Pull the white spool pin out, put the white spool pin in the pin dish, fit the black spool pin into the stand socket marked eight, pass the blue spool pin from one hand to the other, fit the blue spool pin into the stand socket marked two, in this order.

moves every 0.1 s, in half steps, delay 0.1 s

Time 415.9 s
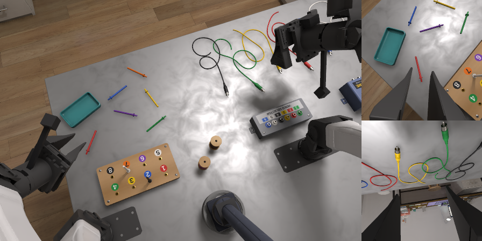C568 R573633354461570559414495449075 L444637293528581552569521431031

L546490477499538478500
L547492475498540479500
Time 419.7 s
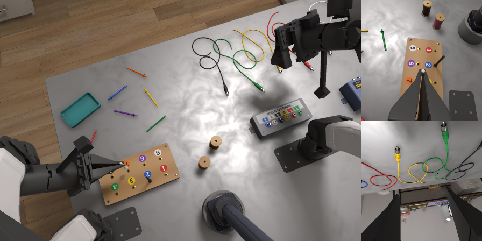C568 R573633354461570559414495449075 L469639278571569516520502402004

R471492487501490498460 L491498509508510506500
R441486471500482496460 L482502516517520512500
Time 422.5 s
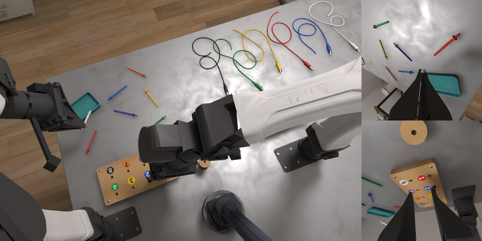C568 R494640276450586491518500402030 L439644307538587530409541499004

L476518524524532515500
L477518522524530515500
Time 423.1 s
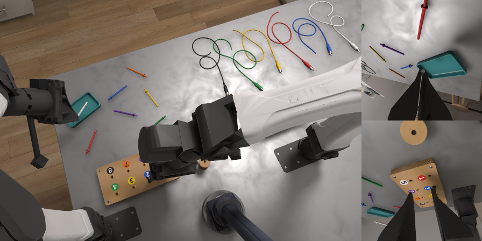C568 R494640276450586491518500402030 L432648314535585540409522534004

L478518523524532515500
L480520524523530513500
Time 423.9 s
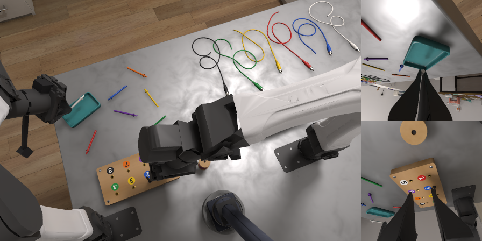C568 R494640275450586491518500402030 L425651322535580549423495564004

hold
hold
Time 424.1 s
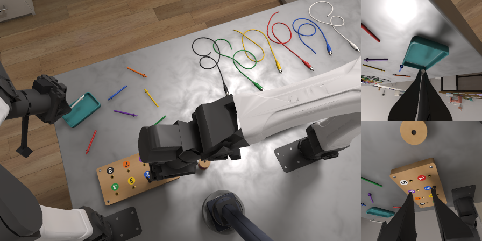C568 R494640275450586491518500402030 L425651322535580549423495564004

L503504503501512498500
L504506506502524496500
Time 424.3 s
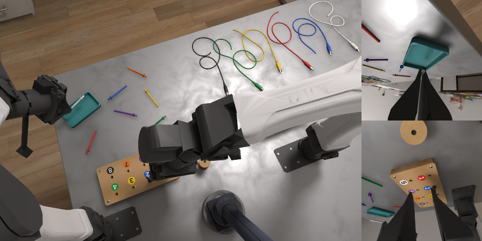C568 R494640275450586491518500402030 L426652322536580548425495565004

L504524506500528496500
L504538506501526498500
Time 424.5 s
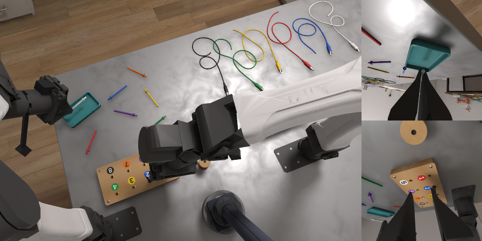C568 R494640275450586491518500402030 L426654322541580544431496572004

L503542503501516498500
L501534503
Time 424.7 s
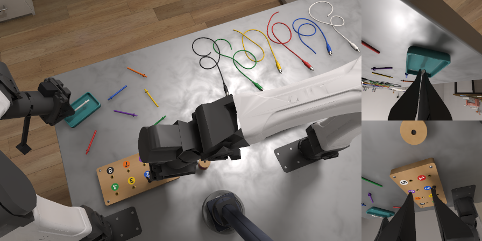C568 R494640275450586491518500402030 L426657322544580541436496576004

L504526500
L504518495499502497512
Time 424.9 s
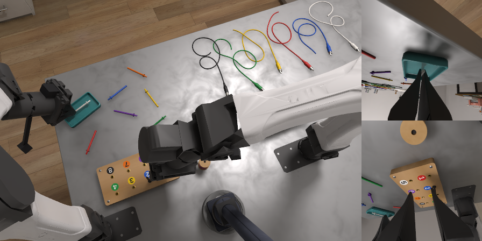C568 R494639275450586491518500402030 L426659323544580542436495577004

hold
hold
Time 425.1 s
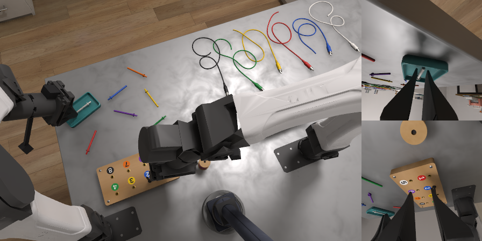C568 R494639275450586491518500402030 L426659323544580542436495577016

hold
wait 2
R481510480497498501492 L502484501501500498500
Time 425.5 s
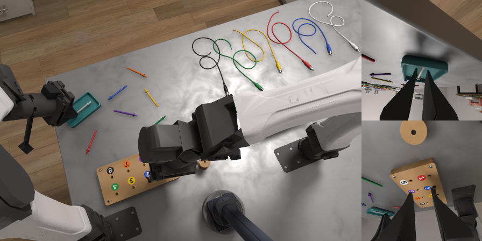C568 R494639275450586491518500402030 L426659323544580542436495577016

R463518465494500504500 L501462503504500500500
R447524456490500507500 L497446503
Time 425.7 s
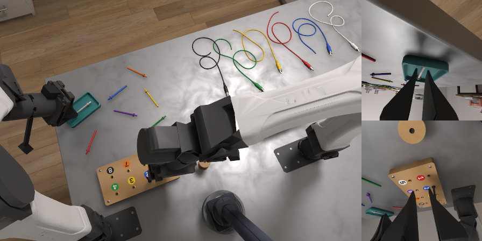C568 R492641273450586490518499402022 L426658322544580541436496577016

R442524458490500507500 L493436506
R439524470492502507500 L483428499
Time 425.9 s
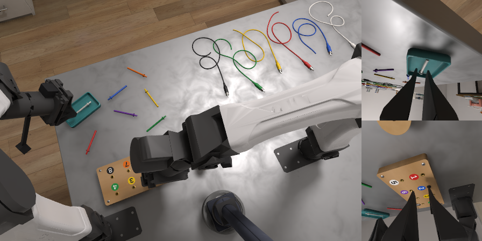C568 R487644270448585488518497402022 L426654322544580541436496577016

R439526479492504507500 L476426489
R448522485492502507500 L476436485
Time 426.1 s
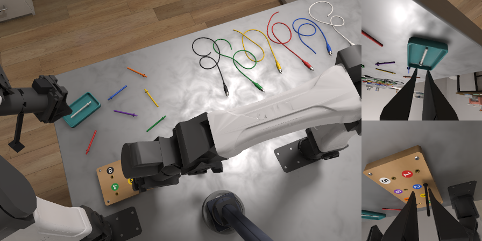C568 R482646269446583487517496402022 L424648321544580542436495577016

R456518486 L483450488
R469510490495500502500 L492466494
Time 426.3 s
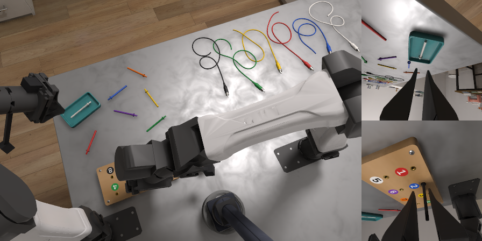C568 R479648268445582486517495402022 L422644319544580542436495577016

R481506493 L496478498
hold
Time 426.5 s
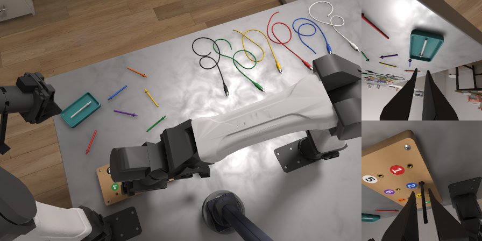C568 R477648267445582485517494402022 L422643318544580541436495577016

hold
R490500498497502501478
hold
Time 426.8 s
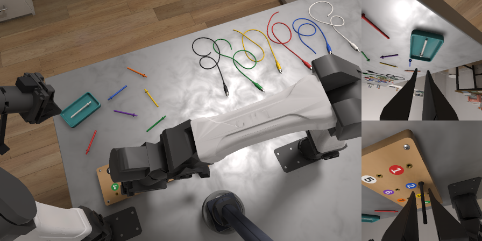C568 R477648267445582485517494402022 L422643318544580541436495577016

hold
hold
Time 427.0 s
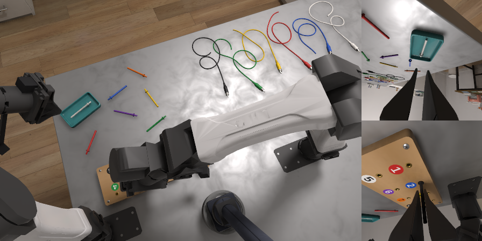C568 R477648267445582485517494402004 L422643318544580541436495577016

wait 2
R489474499498502505500
R487450499496502509500
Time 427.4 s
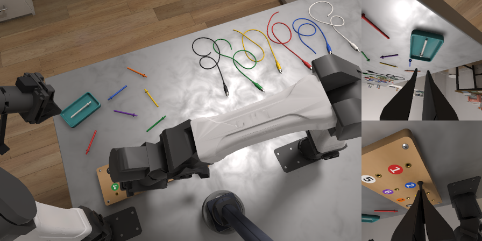C568 R477648267445582485517494402004 L422643318544580541436495577016

R487434499
R489426499498500510500
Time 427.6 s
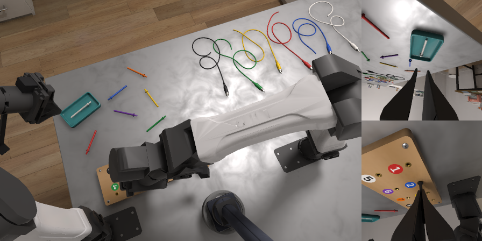C568 R477647267445582485517494402004 L422643318544580541436495577016

R496430500497500507500
R502446501498500504500
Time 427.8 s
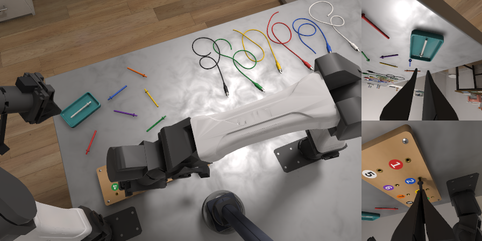C568 R477643267445582485517494402004 L422643318544580541436495577016

R504468502
hold
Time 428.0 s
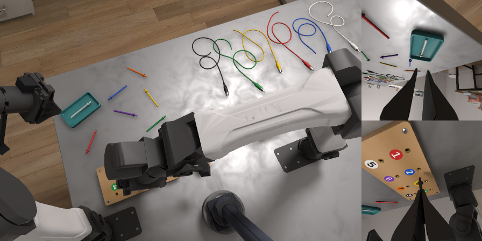C568 R477640267445582485517494402004 L422643318544580541436495577016

hold
hold
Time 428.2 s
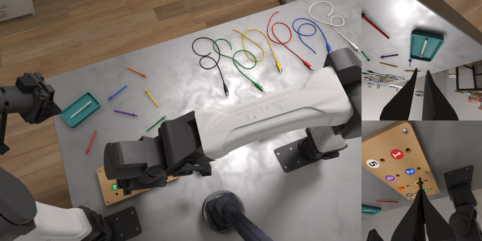C568 R478640267445582485517493402004 L422643318544580541436495577016

R466494507500502500500
R432502515501504498500
R392504519501508498500
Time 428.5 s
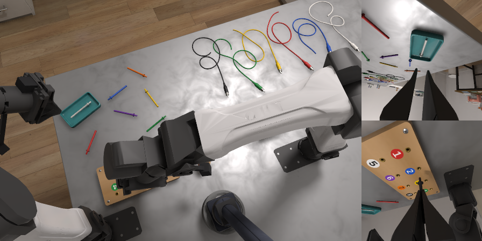C568 R475639268445582485516493402004 L422643318544580541436495577016

R384510522502510496500
R406524518502510495500
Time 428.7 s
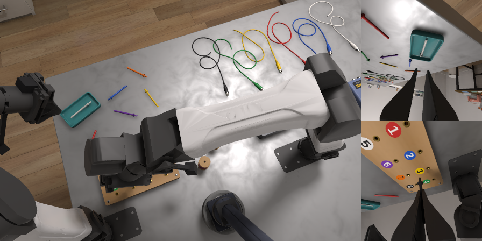C568 R464638269443581487514494401004 L422643318544580541436495577016

R439538514
R473534512502506495500
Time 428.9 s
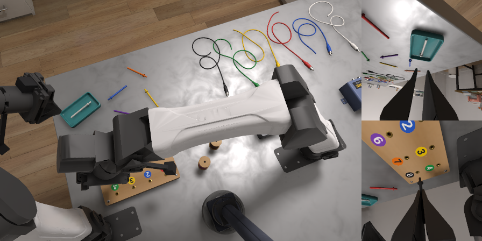C568 R455640270443581488512494401004 L422643318544580541436495577016

R489520510501504498500
R498510510500504500500
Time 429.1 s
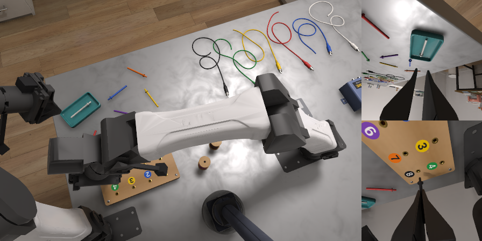C568 R453642271444582489511494401004 L422643318544580541436495577016

R498510508
hold
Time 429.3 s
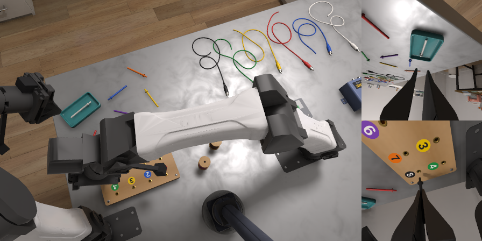C568 R452642271443582489511494401004 L422643318544580541436495577016

hold
R503518503500502496500
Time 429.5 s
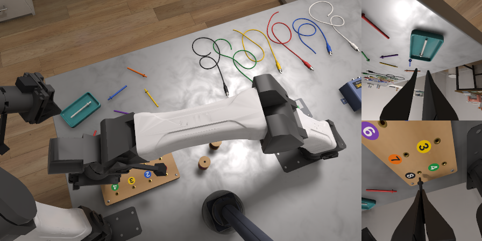C568 R453643271444582489511494401004 L422643318544580541436495577016

R504530500
R504534502501502494500
R505536504
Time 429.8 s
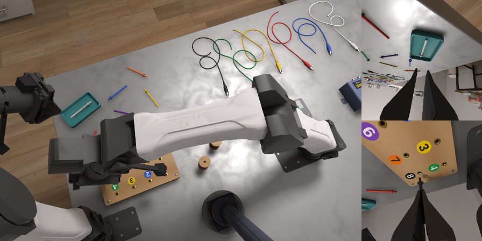C568 R453644270444582489511494401004 L422643318544580541436495577016

R504532502
R503530503501502494500
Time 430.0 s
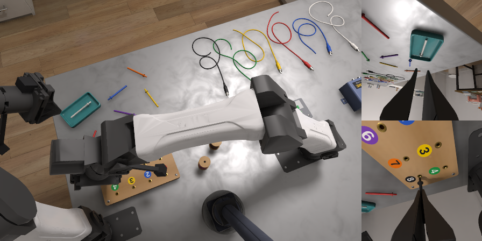C568 R453645270445582489511494401004 L422643318544580541436495577016

hold
R504524502
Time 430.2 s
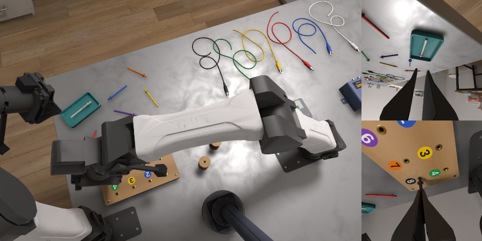C568 R453646271445582489511494401004 L422643318544580541436495577016

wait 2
R506514501499500497500
R508508502
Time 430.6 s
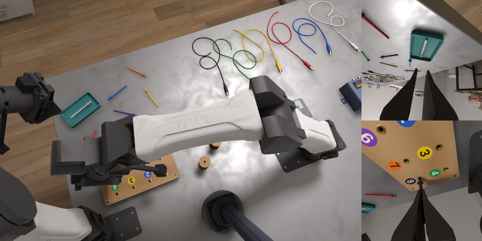C568 R453646271444582489511494401004 L422643318544580541436495577016

R513518501498500495500
R521528503500502491500
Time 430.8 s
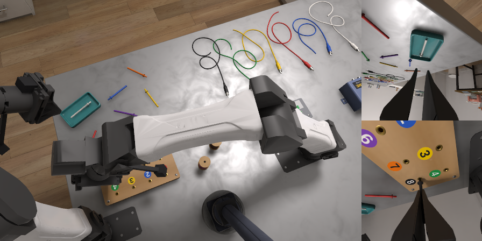C568 R453646271444582488511494401004 L422643318544580541436495577016

R529544504500502485500
R540562509501502478500
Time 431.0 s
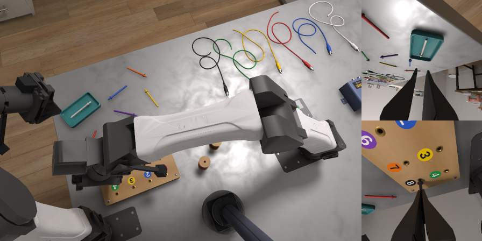C568 R453647271444582489511494401004 L422643318544580541436495577016

R547574508502500472500
R555586510503500469500
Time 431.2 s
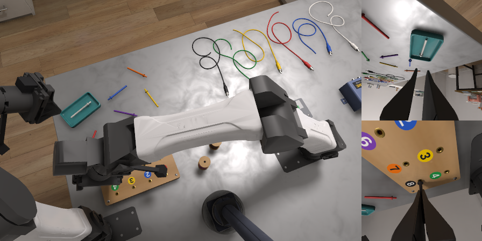C568 R453648271444582488511493401004 L422643318544580541436495577016

R561596510505500465500
R565604512504502462500
